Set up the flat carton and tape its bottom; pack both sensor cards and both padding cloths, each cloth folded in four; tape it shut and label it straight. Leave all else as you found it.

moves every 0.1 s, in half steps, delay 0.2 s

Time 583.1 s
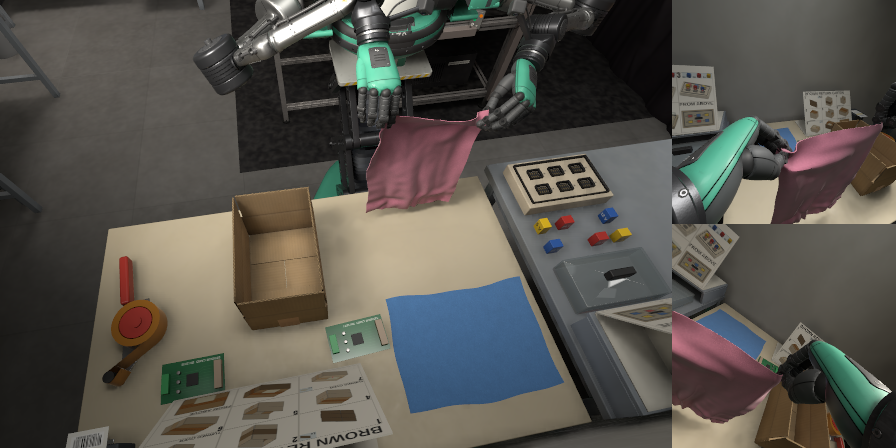C559 R524634389503598483516483403000t514558617i522555626m504552624r488549622l472551610e441628423 L575641398432570476483518597000t515445619i521440627m503445626r487451622l473449609e661638492

hold
hold
hold
hold
hold
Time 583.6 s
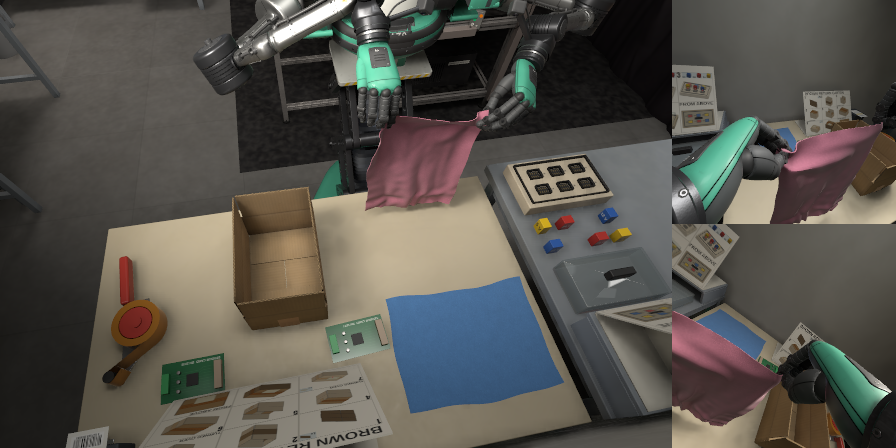C559 R524634389503598483516483403000t514558617i522555626m504552624r488549622l472551610e441628423 L575641398432570476483518597000t515445619i521440627m503445626r487451622l473449609e661639492

hold
R501498493 L502498491
R502496483 L504496483
R504496471502500501500 L505496473503500500500
R505496464 L506496466
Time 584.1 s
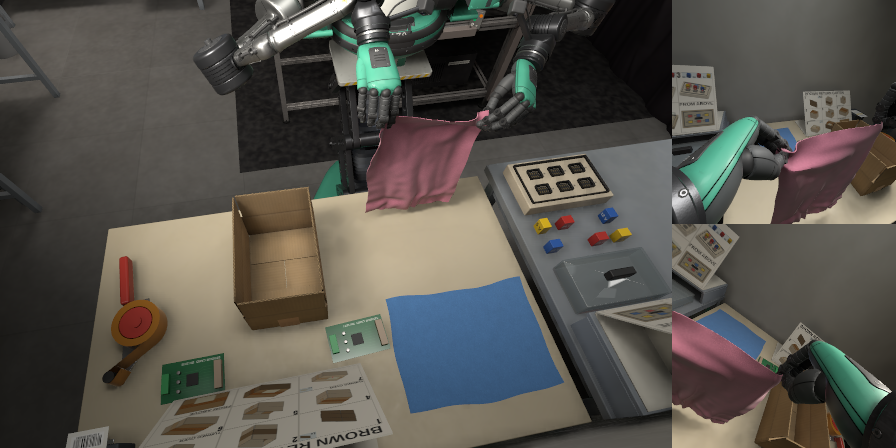C559 R524634389503598483516483403000t514558617i522555626m504552624r488549622l472551610e441628423 L575641398432570476483518597000t515445619i521440627m503445626r487451622l473449609e661639492

R506496463 L506496463
R506496463500500500500 L509496463
R505496464 L507496464
R505496464500500500500 L507498464
R506498463 L507498464503500500500
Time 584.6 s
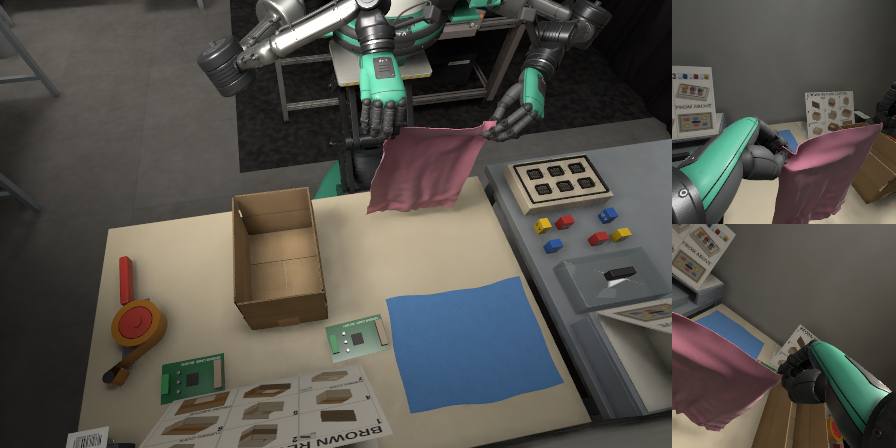C559 R525633380503599484516484403000t514558617i522555626m504552624r488549622l472551610e443628421 L577640389432570477483517597000t515445619i521440627m503446626r487451622l473449609e658643484

R506498463500500500500 L509498463
R506498463 L509498463
R506498463502500501500 L507498464
R505498464 L507498464500498500500
R506498466 L507498464
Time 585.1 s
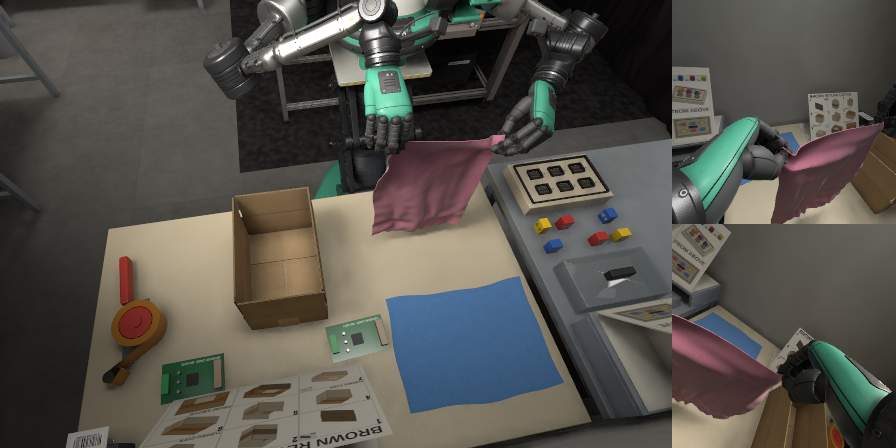C559 R527633370502599485517485403000t514558617i522555626m504552624r488549622l472551610e447628419 L579639379432570478484515598000t515445619i521440627m503446626r487451622l473449609e655646476

R506498463501500498500 L507500464502500501500
R506500463 L507500464503500500500
R506500463 L507500461
R506500460500500500500 L509500460
R506500457502500501500 L508500457502498501500
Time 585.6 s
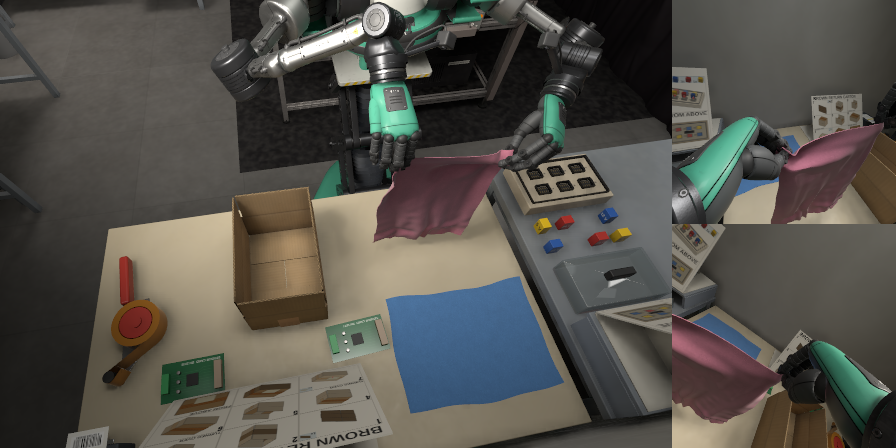C559 R528633361502599487517487402000t514558617i522555626m504552624r488549622l472551610e451627417 L580639370432570479484514598000t515445619i521440627m503446626r487451622l473449609e651647469

R508500454e521488491 L510502455504498501500
R508502454503500500500 L508504454e482492469
R507504453503500500500 L510506455503500500500
R507506458503500500500 L510504458503500500500
R506506466 L509506465
